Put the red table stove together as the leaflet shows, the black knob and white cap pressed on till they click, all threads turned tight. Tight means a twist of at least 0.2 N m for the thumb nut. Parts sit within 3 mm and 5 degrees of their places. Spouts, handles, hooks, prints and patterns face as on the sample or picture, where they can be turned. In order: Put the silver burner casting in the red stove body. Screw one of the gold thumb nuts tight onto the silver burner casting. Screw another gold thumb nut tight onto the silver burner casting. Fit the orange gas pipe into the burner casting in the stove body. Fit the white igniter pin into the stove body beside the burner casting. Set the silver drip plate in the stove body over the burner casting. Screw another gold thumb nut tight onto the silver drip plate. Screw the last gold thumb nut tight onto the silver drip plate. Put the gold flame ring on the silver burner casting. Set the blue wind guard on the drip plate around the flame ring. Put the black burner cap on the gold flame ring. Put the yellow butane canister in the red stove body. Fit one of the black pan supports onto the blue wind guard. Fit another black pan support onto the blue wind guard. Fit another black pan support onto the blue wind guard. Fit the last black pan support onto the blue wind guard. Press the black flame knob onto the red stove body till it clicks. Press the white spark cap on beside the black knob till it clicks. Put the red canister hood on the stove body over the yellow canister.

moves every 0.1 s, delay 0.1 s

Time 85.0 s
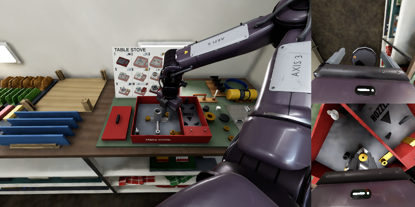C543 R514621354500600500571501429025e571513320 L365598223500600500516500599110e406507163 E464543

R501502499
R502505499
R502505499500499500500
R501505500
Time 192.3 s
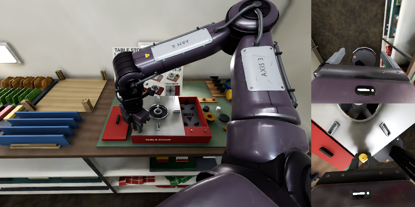C543 R480613328500600500571500429025e551519330 L365598223500600500516500599110e406507163 E464543

R501499500500555500500
R501499500500555500500
R501499500500555500500e499501501
R501499500500555501500e498496498
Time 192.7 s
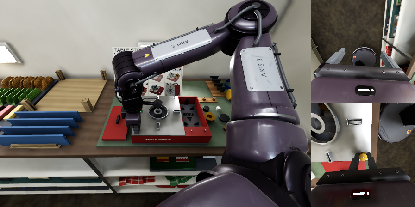C543 R480613328500600500494500400025e551520330 L365598223500600500516500599110e406507163 E464543

R501499500500551501510
R501499500500531500506
hold
hold
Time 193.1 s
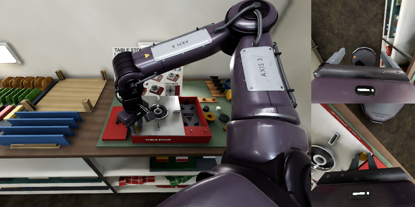C543 R480613328500600500432500426029e551520330 L365598223500600500516500599110e406507163 E464543

R502500499500499501500
hold
hold
R501499500
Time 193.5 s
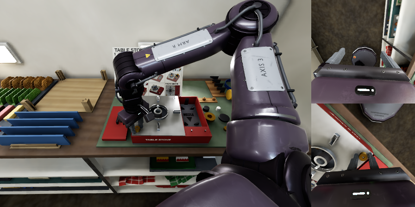C543 R480613328499600500432500427031e551520330 L365598223500600500516500599110e406507163 E464543

hold
hold
hold
R501500500500477500500
R501500500500453500500
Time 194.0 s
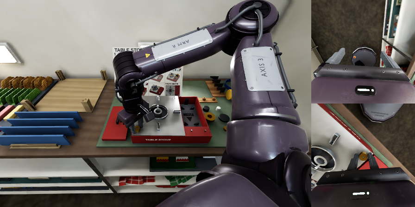C543 R480613328500600500436500423031e551520330 L365598223500600500516500599110e406507163 E464543

R501499499500446500500
R501499499500446500500e497494497
R501500499500445500500
R502500500501446500500
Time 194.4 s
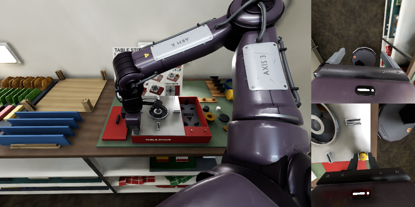C543 R480613328500600500512500401031e550516328 L365598223500600500516500599110e406507163 E464543

R501499500501446500500e498498499
R501499500500445500500e499503502
R501500500500446500500
R502500500500446500500e500502502
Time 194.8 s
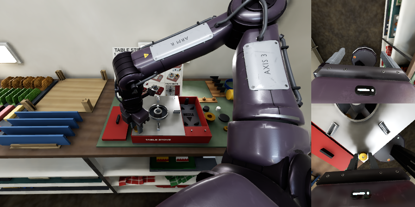C543 R480613328500600500581500442031e550515327 L365598223500600500516500599110e406507163 E464543

R502499500500445500500
R501500500500445500500e498498499
R501500499500446500500e500503502
R501499499500446501500e500503502
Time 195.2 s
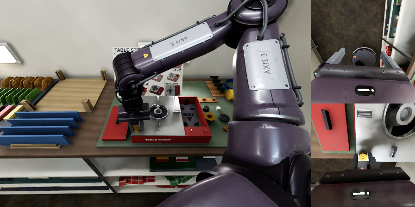C543 R480613328500600500598500522031e549514327 L365598223500600500516500599110e406507163 E464543

R501499500500446501500
R502500500501446500500e499501501
R501500500501445500500e499504502
R501500500500445500500
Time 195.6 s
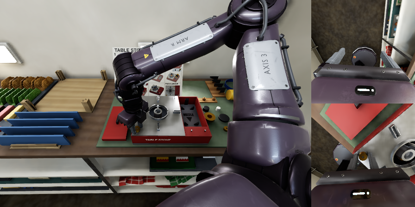C543 R480613328500600500550500586031e550514327 L365599223500600500516500599110e406507163 E464543

R501499500500446500500e499501501
R501499499500446500500e500504503
R502500500500445500500
R502500500500445500500e499501501
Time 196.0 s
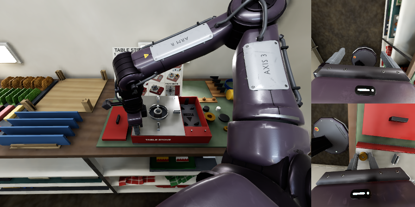C543 R480613328500600500470500595031e550515327 L365598223500600500516500599110e406507163 E464543

R501499499500446500500e500503502
R501499500500445500500
R501499500500445500500e498498499
R501499499500449500469e500504503
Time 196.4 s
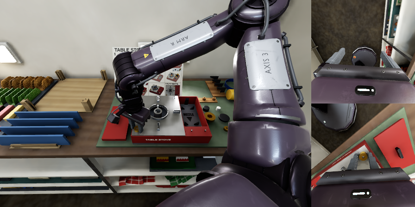C543 R480613328500600500409500541031e550514327 L365598223500600500516500599110e406507163 E464543

R502500500500468500500
R501500500500488500500
hold
hold
